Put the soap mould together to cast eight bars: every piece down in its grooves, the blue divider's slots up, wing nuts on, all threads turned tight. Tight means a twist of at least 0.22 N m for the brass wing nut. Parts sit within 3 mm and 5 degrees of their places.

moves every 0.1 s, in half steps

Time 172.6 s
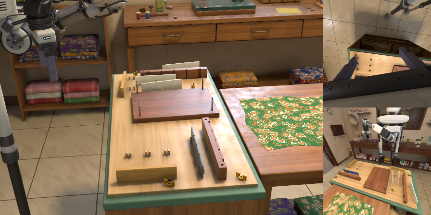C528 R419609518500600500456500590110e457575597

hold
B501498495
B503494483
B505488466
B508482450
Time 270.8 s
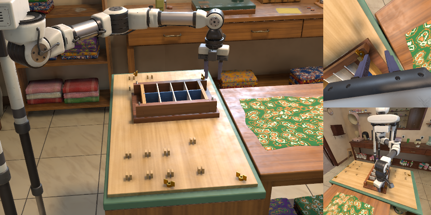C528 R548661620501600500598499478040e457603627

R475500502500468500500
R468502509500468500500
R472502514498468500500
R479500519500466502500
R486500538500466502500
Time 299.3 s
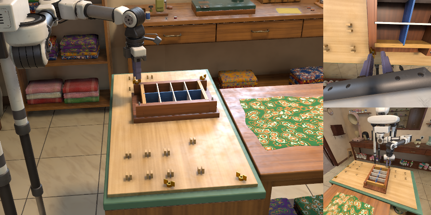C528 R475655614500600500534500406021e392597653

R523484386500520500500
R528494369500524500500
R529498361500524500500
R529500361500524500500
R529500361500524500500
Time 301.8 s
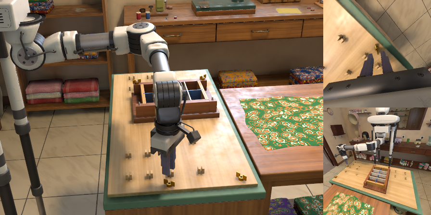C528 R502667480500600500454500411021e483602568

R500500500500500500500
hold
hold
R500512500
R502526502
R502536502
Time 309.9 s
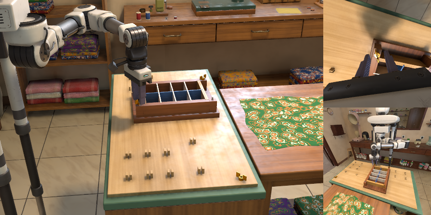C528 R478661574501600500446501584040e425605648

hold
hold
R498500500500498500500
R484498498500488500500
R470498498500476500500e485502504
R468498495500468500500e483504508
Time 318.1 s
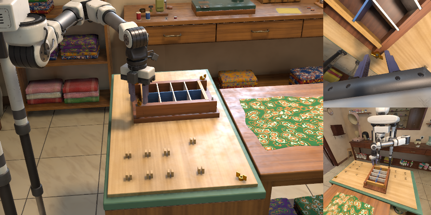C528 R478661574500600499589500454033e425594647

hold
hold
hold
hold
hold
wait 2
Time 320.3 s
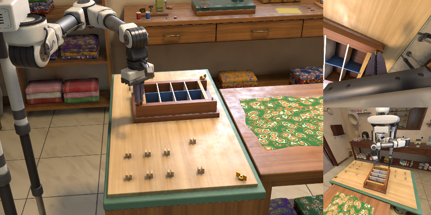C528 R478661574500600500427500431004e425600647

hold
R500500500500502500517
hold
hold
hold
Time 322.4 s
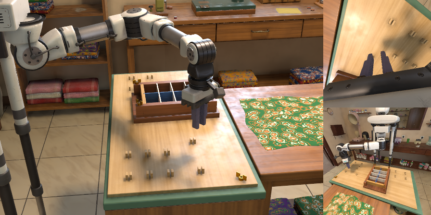C528 R528654515499600501431500428021e478596594

R597502389498496498500
R595504393
R587510402500498498500
R577518414500498498500
R558536436
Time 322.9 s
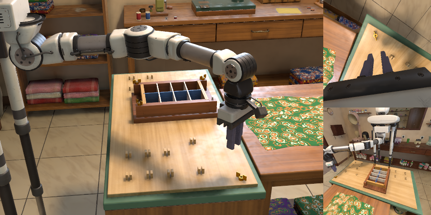C528 R549656490499600500433499426021e483600554

R541554457
R526558477500498498500
R513550492
R506530499
hold
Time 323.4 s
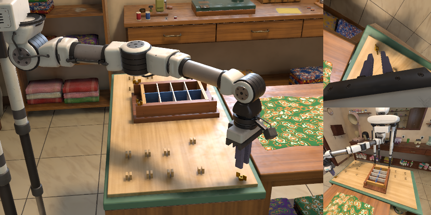C528 R553668486500600500433500425021e480607539

hold
hold
R502514502500502498500
R502528502
R500538502500502500500
R498536500
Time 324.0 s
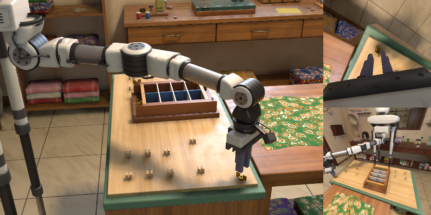C528 R553672486500600500433501426021e481609539

R500534500
R500528500
R500518500
hold
hold
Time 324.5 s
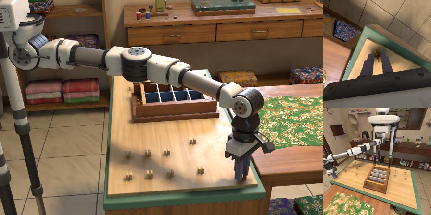C528 R553678486500600500432500426021e480612539

R500500500500500500480
hold
hold
hold
hold
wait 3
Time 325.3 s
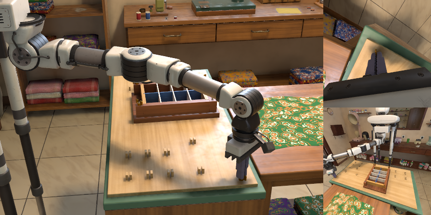C528 R553678486500600500432500426004e480612539

R500482500
R500460500
R500428502
R499408508
R496402540
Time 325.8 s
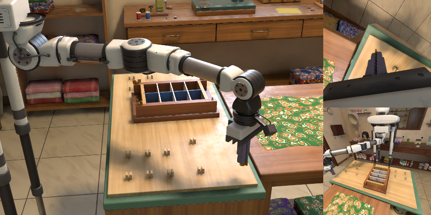C528 R553663487501600500432501426004e481606541

R490416579
R489448618
R484478635
R483498641
R483502643
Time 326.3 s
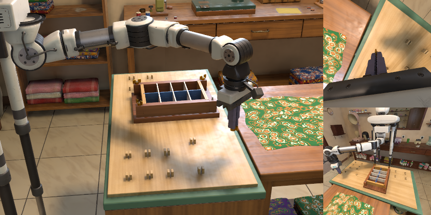C528 R550653514501600500432501426004e482598574

R485502641
R485502641e467506616
R483500641
R483500641
R485498639
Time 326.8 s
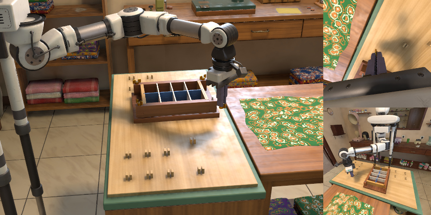C528 R546654553501600500432501426004e474598604

R486502635
R486506623
R488508605
R491514573500502500500
R496518544
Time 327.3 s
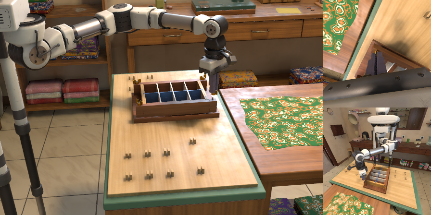C528 R544655578501600500432500427004e463599620

R499514520500500500500
hold
hold
hold
R500502498
R500504498
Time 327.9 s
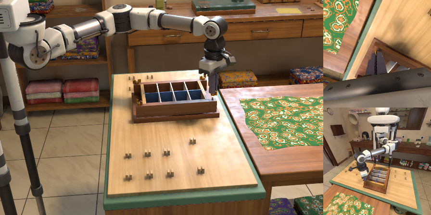C528 R543657580501600500432500427004e462600621

R500508498
R500510500
R500510500
R500508500
R500508500
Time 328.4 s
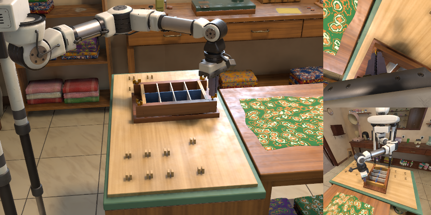C528 R543659580501600500432500427004e462601621

R500508500
R500512500
R500510500
R502506500
R500500500500500500500
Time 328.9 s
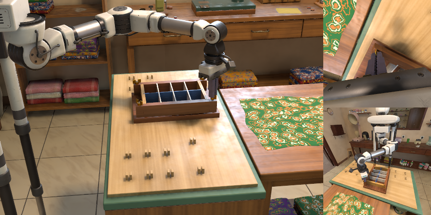C528 R543661580500600500432500427004e462601621

hold
hold
hold
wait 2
R500500500500546500500
R500502500500594500500
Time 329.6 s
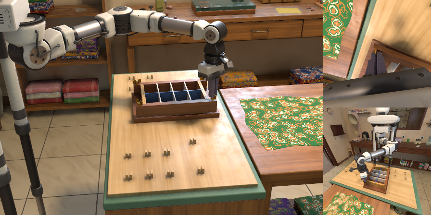C528 R543661580500600500419500442004e462601621

R500502500500620500500
R500502500500620500500
R500502500500620500500
R500502500500620500500
R500502500500620500500
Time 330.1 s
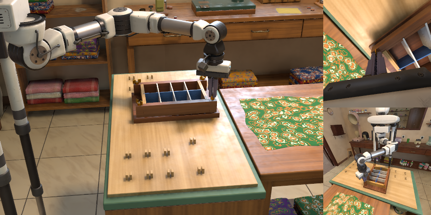C528 R543661580501600500409501541004e462602622

R500502500500620500500
R500502500500620500500
R500502500500612500500
R502502500500574500500
R502502500500532500500
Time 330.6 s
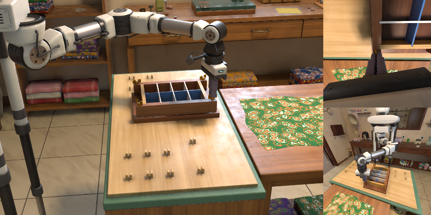C528 R543661580501600499470501595004e462603622

hold
hold
R500502500500500500536
hold
hold
hold
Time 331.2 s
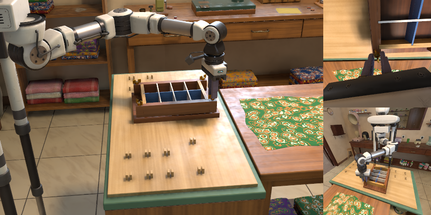C528 R543661580501600499471501596025e462603622

hold
hold
R498498500500496500500
R486498502500486500500
R471498506500476500500
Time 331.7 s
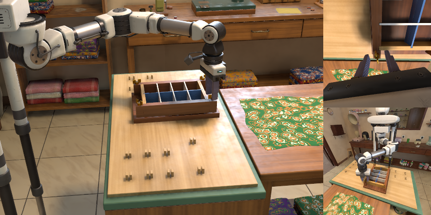C528 R541661581501600500465501594040e461603622

R469498506500470500500
R473500504500468500500
R476500511500466500500
R474500523500466500500
R480500523500468500500
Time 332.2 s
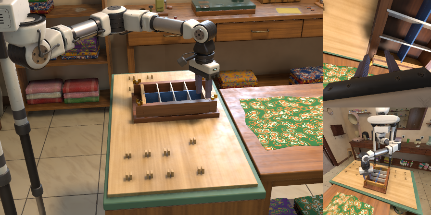C528 R535661583501600500443501582040e456602628

R493500521500468502500
R513500524500468502500
R528500532500466500500
R528500526502466500500
R523500509500468500500e514508488
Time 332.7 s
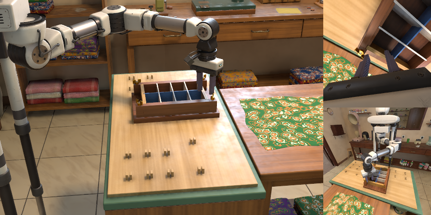C528 R538661590500600500422500562040e456602628

R522500487500468500500
R525500479500468498500
R520500475500468498500
R510502473500468500500
R494502459500468500500
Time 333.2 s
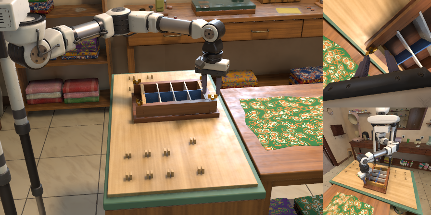C528 R542661584500600500406500535039e460603624

R486500445500468500500
R481500451500468500500
R482500469500468500500
R474502486500468500500
R467500493500468500500
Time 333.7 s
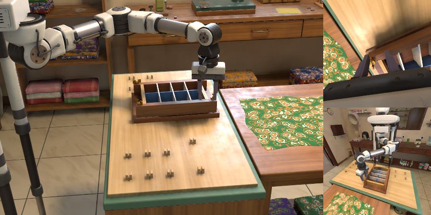C528 R538661576501600500401501510040e461602623

R470500500500468500500
R479500507500468500500
R488500527498468500500
R492500543500468500500
R498500538500468500500
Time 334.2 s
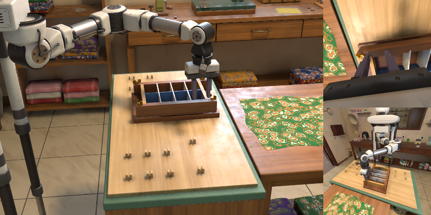C528 R533661581501600500402501479040e456602628

R507500523500466500500
R523500509500466500500
R533500507500468500500
R532500501500468500500
R527500492500468500500
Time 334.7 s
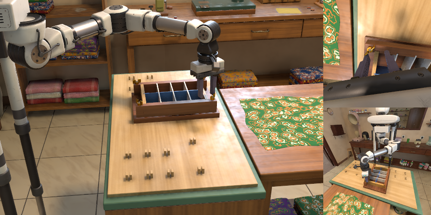C528 R539661583500600500412500452039e458601626

R529500470500468500500
R533500456500470498500
R526500463500480498500
hold
hold
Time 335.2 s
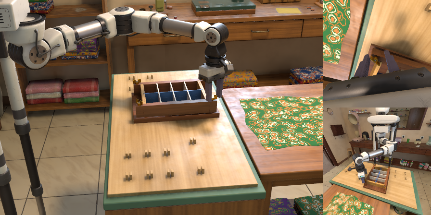C528 R544661576501600500422500437040e464601619

hold
hold
R501500490500488500500
R503500482500476500500
R494500473500468500500
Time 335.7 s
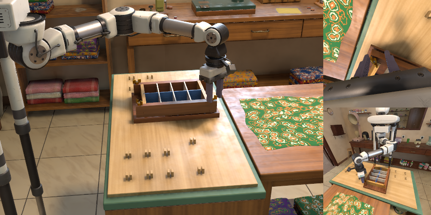C528 R544661574501600500429501429040e464601619

R486500470500468500500
R481500475500468500500
R482500485500468500500
R473502506500466502500
R463502521500466502500
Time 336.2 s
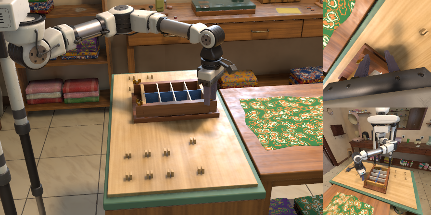C528 R539661571501600500452500412040e463600620

R469502522500468500500
R485500518500468500500
R505500523500468500500
R514500530500466500500
R518500527500468500500
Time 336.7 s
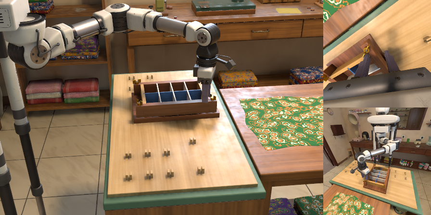C528 R537661576501600500476500403039e460600624

R524500518500468500500
R542500506500468500500
R557500500500466500500
R552500493500468500500
R534502489500468500500
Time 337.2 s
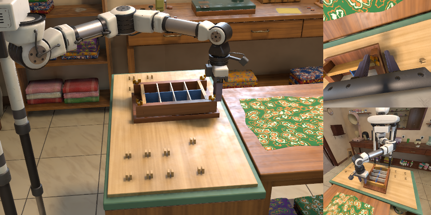C528 R548661578500600499507500400040e465600617

R519500479500468498500
R515500470500468498500
R509500469500468498500
R499500478500468500500
R479500481500468500500
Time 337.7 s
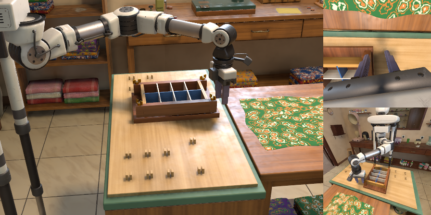C528 R550661573501600500533500406040e468600613

R462500480500468500500
R466500487500468500500
R478500501500468500500e485500518
R485500518500468500500e485504520
R483500530500468500500
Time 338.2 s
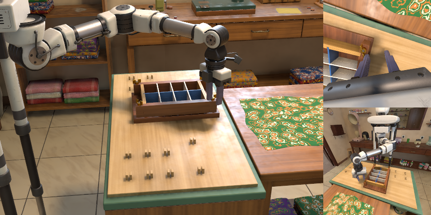C528 R543661572501600500560499420039e465599617

R491500531500468500500
R500500528500468502500
R513500524500480502500
R517500525
R509500524
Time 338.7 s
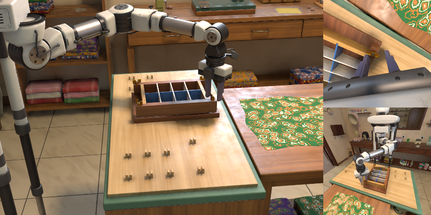C528 R544661578500600500573500432040e463599619

R497500520
R492500511
hold
hold
R500500500500500500461
hold
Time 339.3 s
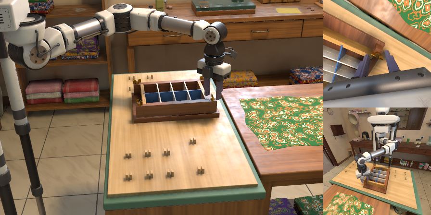C528 R543661580500600500573500432040e462599621

hold
hold
hold
hold
hold
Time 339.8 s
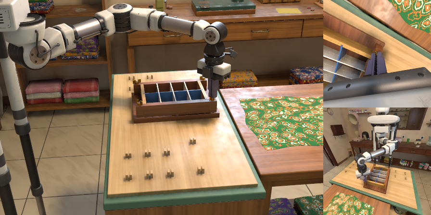C528 R543661580500600500573500432004e462599621

hold
hold
hold
R500500500500542500500
R500500500500586500500
R500500500500610500500
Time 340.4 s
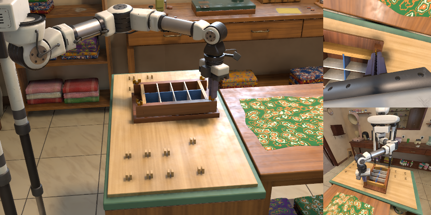C528 R543661580500600500543500410004e462600621

R500500500500612500500
R500500500500614500500
R500500500500614500500
R500500500500612500500
R500500500500608500500
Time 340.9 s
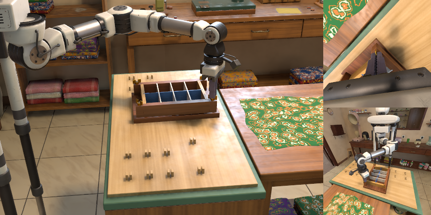C528 R543661580501600500457500410004e462601621

R500500500500592500500
R500500500500574500500
R500500500500556500500
R500500500500544500500
R500500500500526500500
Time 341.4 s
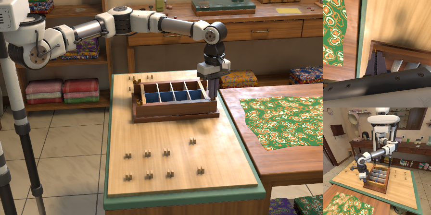C528 R543661580500600500412500452004e462602621

R500500500500512500500
hold
hold
R500500500500502500517
hold
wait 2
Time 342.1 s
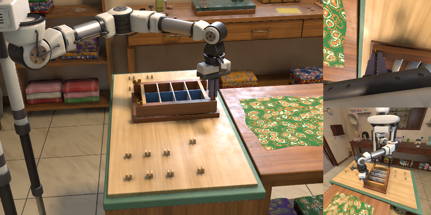C528 R543661580500600500411500454004e462602621

hold
hold
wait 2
R500484500
R500464500
R498436500
